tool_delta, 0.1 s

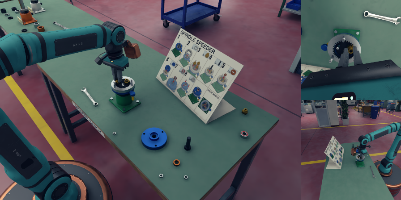R -157 645 883, 0 100 0, -85 0 53, 15. Camera 789, 0 66 75, 100 1 0

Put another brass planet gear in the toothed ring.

R500500508500500500495
